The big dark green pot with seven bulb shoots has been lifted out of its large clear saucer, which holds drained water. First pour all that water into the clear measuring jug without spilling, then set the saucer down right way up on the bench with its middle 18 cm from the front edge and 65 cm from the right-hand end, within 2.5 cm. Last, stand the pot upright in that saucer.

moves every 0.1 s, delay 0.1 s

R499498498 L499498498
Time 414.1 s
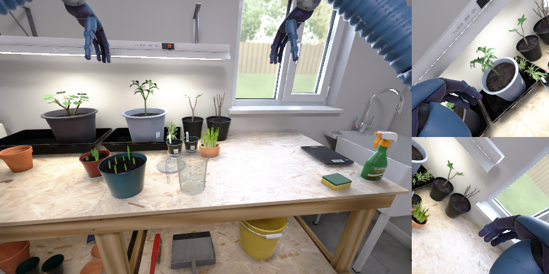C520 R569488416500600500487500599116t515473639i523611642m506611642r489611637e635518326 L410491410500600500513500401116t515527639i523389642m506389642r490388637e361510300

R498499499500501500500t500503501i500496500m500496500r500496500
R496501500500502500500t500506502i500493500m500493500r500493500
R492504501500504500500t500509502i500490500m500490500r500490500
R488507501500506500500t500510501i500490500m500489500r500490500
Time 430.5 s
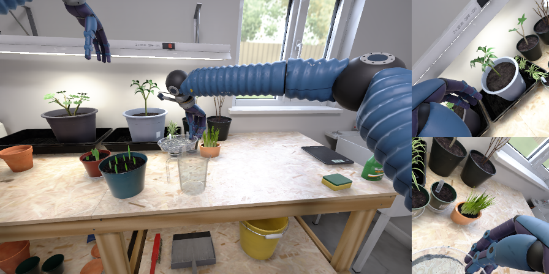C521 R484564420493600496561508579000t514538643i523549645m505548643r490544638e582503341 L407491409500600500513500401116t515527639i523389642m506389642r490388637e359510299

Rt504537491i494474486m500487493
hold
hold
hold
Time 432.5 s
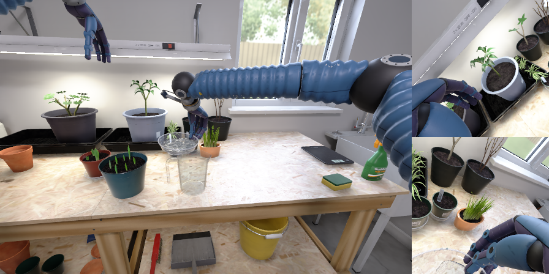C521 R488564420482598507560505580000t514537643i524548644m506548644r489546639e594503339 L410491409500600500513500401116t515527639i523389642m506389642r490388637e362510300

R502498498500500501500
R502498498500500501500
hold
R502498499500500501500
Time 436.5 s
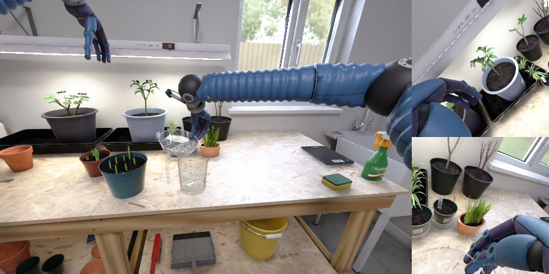C521 R489563419474595514560504580000t514538643i524548644m506548644r489546639e601505338 L410491410500600500513500401116t515527639i523389642m506389642r490388637e362510300

hold
R502498499501500501500
R501498499
R501498499501500501500
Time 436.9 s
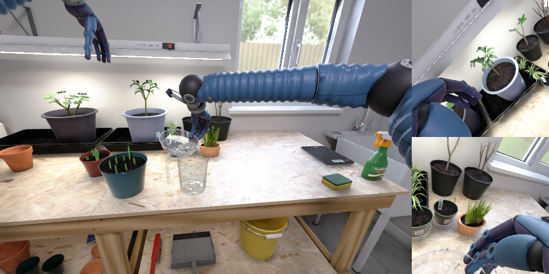C521 R489563419472595516560504580000t514537643i524548644m506548644r489546639e602505337 L410491409500600500513500401116t515527639i523389642m506389642r490388637e362510300

hold
R502497498501500501500
R502497498501500502500
hold
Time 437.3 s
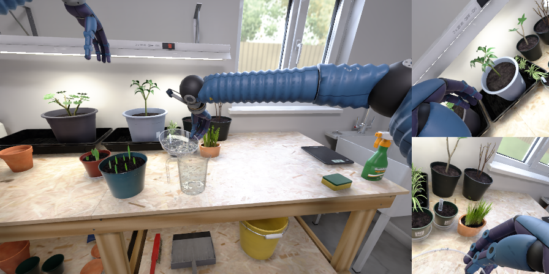C521 R488563419471594517559504580000t514537643i524548644m506548644r489546639e602505337 L410491410500600500513500401116t515527639i523389642m506389642r490388637e362510300

R502498499500500501500e499501501
R502498499501500501500
hold
R502498498501500502500
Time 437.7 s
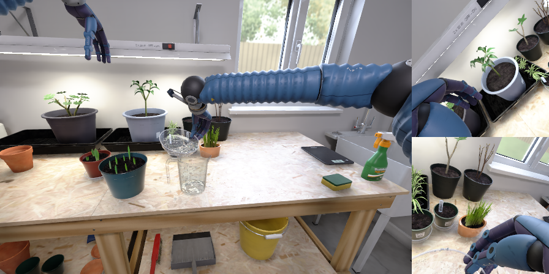C520 R489563419469593519559504580000t514538643i524548644m506548644r489546639e603505337 L410491410500600500513500401116t515527639i523389642m506389642r490388637e362510300

hold
R502497499501500502500
R501497499502500502500
hold
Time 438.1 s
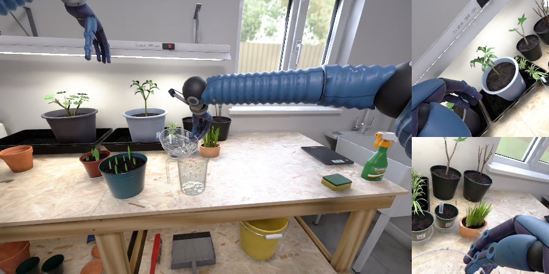C520 R489562419467592520559504580000t514538643i524548644m506548644r489546639e605505337 L410491410500600500513500401116t515527639i523389642m506389642r490388637e362510300

R501498498501500502500
R501497498502501502500
R502497498502501502500
R502497498501501502500
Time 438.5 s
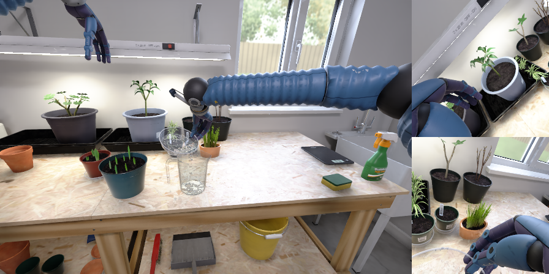C520 R489562419465591523560503580000t514538643i524548644m506548644r489546639e606506336 L410491410500600500513500401116t515527639i523389642m506389642r490388637e362510300

R503498499501501502500
hold
R502498498500500501500
R501498498500500501500
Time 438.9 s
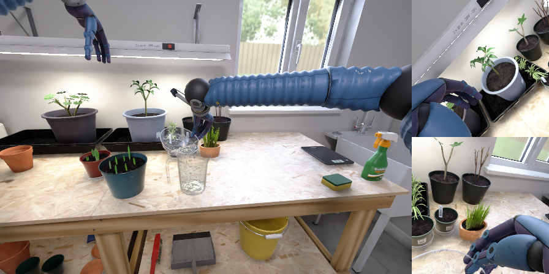C520 R489562419463590524561503580000t514538643i524548644m506548644r489546639e607506336 L410491410500600500513500401116t515527639i523389642m506389642r490388637e362510300

hold
hold
hold
hold
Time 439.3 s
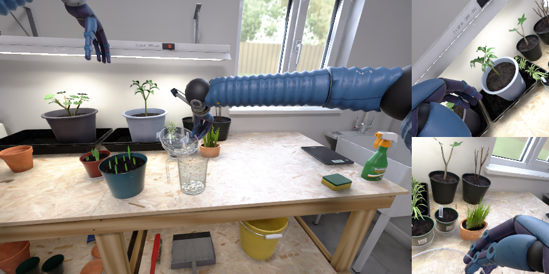C520 R489562419463590524561504580000t514538643i524548644m506548644r489546639e608506336 L410491410500600500513500401116t515527639i523389642m506389642r490388637e362510300

hold
R502498499501501501500
hold
R502498498501501502500
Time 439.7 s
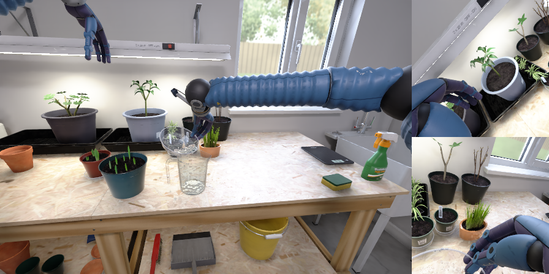C520 R489562419462589525561503579000t514538643i524548644m506548644r489546639e608506336 L410491410500600500513500401116t515527639i523389642m506389642r490388637e362510300

R502498498501501502500
R503497498502502503500
R503497498502502503500
R504497497502502504500
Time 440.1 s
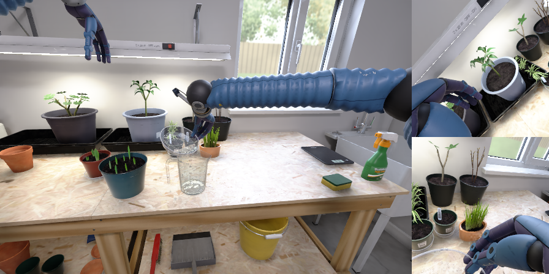C520 R490561418460587528563504578000t514538643i524548644m506548644r489546639e609507335 L410491410500600500513500401116t515527639i523389642m506389642r490388637e362510300

R504497497503503505500
R505497497503503505500
R505498497503503505500
R505498497504504506500
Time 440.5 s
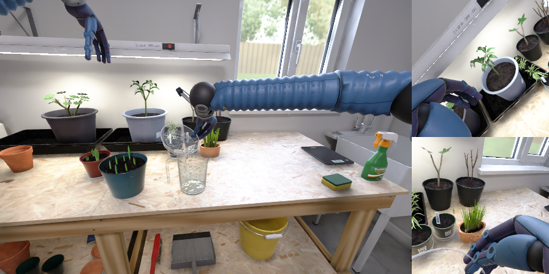C520 R491561418456583533566505575000t514538643i524548644m506548644r489546639e613508335 L410491410500600500513500401116t515527639i523389642m506389642r490388637e362510300

R505497496504504507500
R506497496504504508500
R506498495505505508500
R506498494505505509500
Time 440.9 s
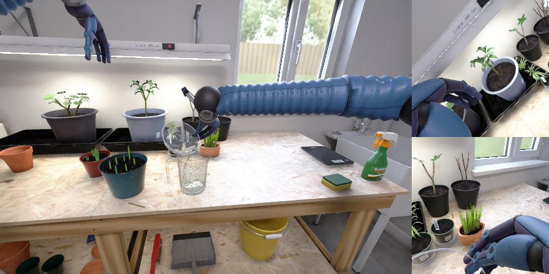C520 R493560417449576541569507572000t514538643i524548644m506548644r489546639e617510334 L410491410500600500513500401116t515527639i523389642m506389642r490388637e362510300

R507497494506505509500e510507498
R508496494507506510500
R507496493507506511500
R508498492507506512500
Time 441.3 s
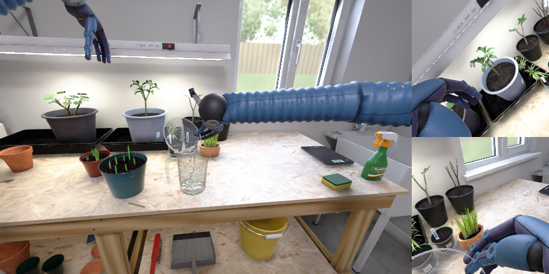C520 R495559415443564552574511566000t514538643i524548644m506548644r489546639e622513332 L410491410500600500513500401116t515527639i523389642m506389642r490388637e362510300

R508499491508506513500
R508499492508506513500
R507498492508506513500
R506498491508506512500
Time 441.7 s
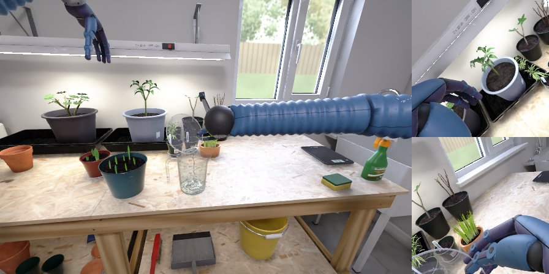C520 R498557413438543565577519561000t514538643i524548644m506548644r489546639e629520331 L410491410500600500513500401116t515527639i523389642m506389642r490388637e362510300

R506499491508505511500
R506499492508505511500e504513502
R505499492507505511500
R505499493507504510500t505538491i493476487r501492496
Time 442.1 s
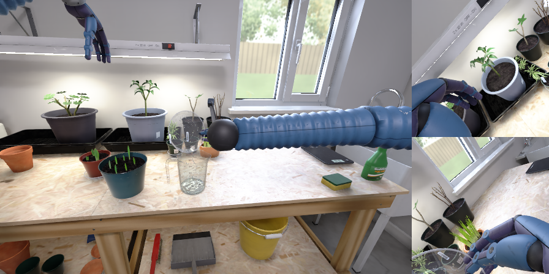C520 R500557410438527573578524557000t514538643i524548644m506548644r489546639e631524331 L410491410500600500513500401116t515527639i523389642m506389642r490388637e361510300

R504499494507503509500
R503499495506503507500
R502499495504502506500
R501499496503501504500
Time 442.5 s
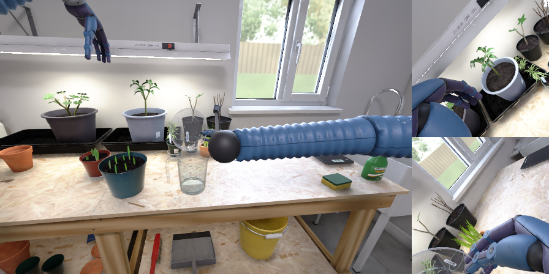C521 R501556408439513578578528556000t514538643i523549645m506548644r490545639e632529332 L410491410500600500513500401116t515527639i523389642m506389642r490388637e361510300

R501499497502501503500
hold
hold
hold
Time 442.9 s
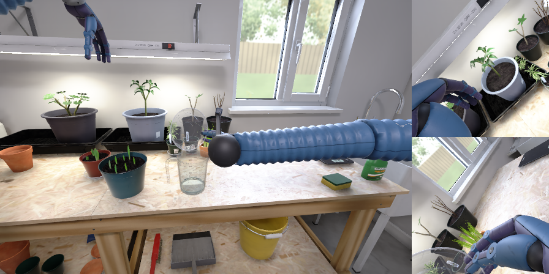C521 R502556408439509579577530556000t514538643i523549645m506548644r490545639e633531333 L410491410500600500513500401116t515527639i523389642m506389642r490388637e362510300

hold
hold
R500498499
hold
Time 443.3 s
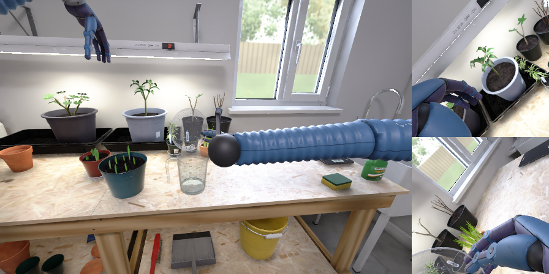C521 R502556408439509579577530556000t514538643i523549645m506548644r490545639e633531333 L410491410500600500513500401116t515527639i523389642m506389642r490388637e362510300

hold
R500498499
R500498500500500499500
R500498500499499498500
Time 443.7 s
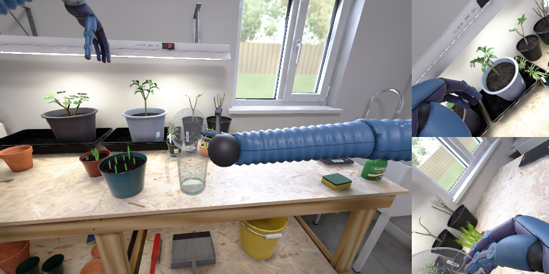C521 R502556408439509579577530556000t514538643i523549645m506548644r490545639e632531333 L410491410500600500513500401116t515527639i523389642m506389642r490388637e362510300

R499497501498498496500
R498496502497497494500
R497494503495496492500
R496494505493495490500
